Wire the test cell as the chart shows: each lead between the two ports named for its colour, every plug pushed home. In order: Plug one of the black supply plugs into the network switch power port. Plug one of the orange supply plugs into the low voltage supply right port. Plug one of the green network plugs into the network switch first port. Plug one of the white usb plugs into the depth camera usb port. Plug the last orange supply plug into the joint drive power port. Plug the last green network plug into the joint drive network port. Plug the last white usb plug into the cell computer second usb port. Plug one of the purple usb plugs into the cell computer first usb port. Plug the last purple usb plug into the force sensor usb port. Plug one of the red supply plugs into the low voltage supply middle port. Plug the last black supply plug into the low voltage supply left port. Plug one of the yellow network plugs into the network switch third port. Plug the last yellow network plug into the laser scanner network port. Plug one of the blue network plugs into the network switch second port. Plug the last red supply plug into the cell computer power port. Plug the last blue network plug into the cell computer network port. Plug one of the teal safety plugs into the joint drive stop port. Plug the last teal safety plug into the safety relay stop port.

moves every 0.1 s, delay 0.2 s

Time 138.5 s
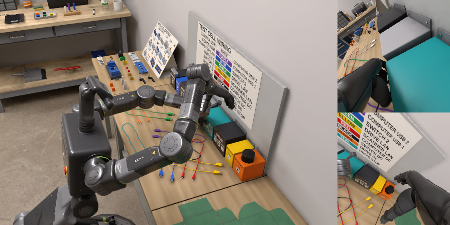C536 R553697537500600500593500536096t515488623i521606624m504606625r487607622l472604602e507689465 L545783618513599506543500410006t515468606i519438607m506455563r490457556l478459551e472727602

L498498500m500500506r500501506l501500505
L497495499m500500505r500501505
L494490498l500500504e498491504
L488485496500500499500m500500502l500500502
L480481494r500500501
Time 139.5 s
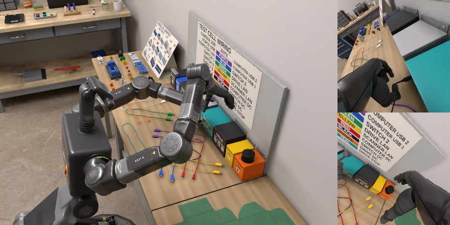C536 R553697537500600500593500536096t515488623i521606624m504606625r487607622l472604602e507689465 L532774613517598508543500409009t517470606i518436608m506456574r490460566l479461559e461715617

L472490490500499499500e488474504
L485495495e494485500
L494497498
L498498500500500501500
hold
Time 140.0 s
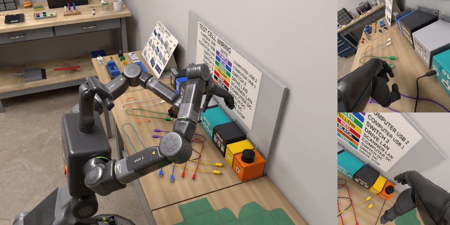C536 R553697537500600500593500536096t515488623i521606624m504606625r487607622l472604602e507689465 L519769609520598509543500410009t517470606i518436608m506456574r490460566l479461559e455704620

hold
L496500502500504500500t500501500i499499500
L491500505500508500500
L485501509500513501500
L480502513499517501500
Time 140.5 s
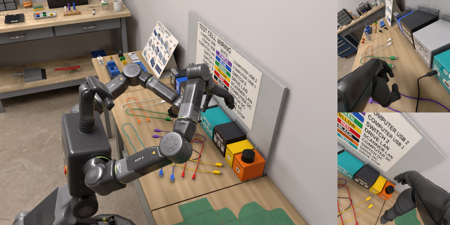C536 R553697537500600500593500536096t515488623i521606624m504606625r487607622l472604602e507689465 L518769609519598508540500408010t517471606i518436608m506456574r490460566l479461559e453703622

L478502515499520501500
L477502515500521501500
L478502514500521502500
L478502514500521502500
L478502514500521502500e463502521
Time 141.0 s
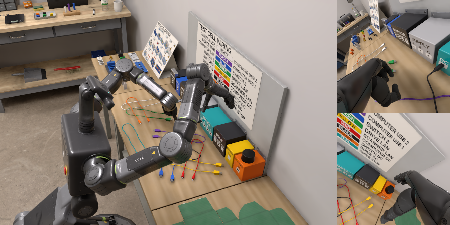C536 R553697537500600500593500536096t515488623i521606624m504606625r487607622l472604602e507689465 L508770616519598502510500401010t517471606i517435608m506456574r490460566l479461559e438703634

L477503514500521501500e460503520
L478502514500520501500
L478502514500520501500
L478502514501520501500
L478502514501521501500
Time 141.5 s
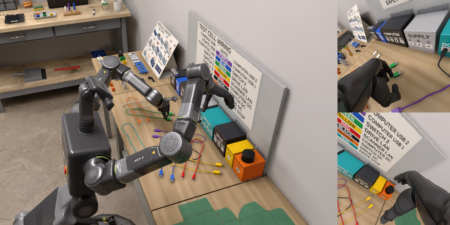C536 R553697537500600500593500536096t515488623i521606624m504606625r487607622l472604602e507689465 L498772623516599496475500403010t517471606i517435608m506456574r490460566l479461559e418706644

L478503513501521501500
L479503513500521501500e452525510
L479502514501521501500e452528507
L478502514501521501500
L478502513501521501500
